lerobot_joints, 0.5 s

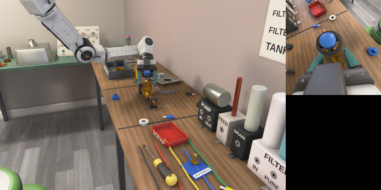R joints -44 33 39 60 -61 -109 114, 787 15 83, -25 -67 -70, -94 35 0, 68. Torso joints 561. Camera 408 -967 497, 31 86 -41, 94 -35 -1
{"j1.pos": -43.7, "j2.pos": 33.4, "j3.pos": 39.4, "j4.pos": 60.3, "j5.pos": -60.8, "j6.pos": -109.2, "j7.pos": 114.3, "grip.pos": 72, "t1.pos": 561.2}

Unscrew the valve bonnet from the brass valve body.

{"j1.pos": -43.1, "j2.pos": 31.2, "j3.pos": 39.6, "j4.pos": 62.9, "j5.pos": -60.3, "j6.pos": -108.5, "j7.pos": 112.5, "grip.pos": 19, "t1.pos": 561.3}
